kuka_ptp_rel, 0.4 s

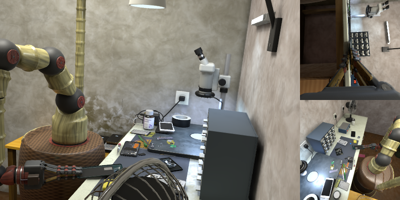R joints 98 35 36 108 53 90 -89, 216 -266 4, 88 48 0, 0 -1 100, 3. Torso joints 25. Camera 698 -1161 519, -24 95 -22, 96 26 8

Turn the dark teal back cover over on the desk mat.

PTP_REL {A1 0.04, A2 -3.20, A3 -1.17, A4 2.58, A5 0.04, A6 1.19, A7 4.63}
GRIP(0.0)
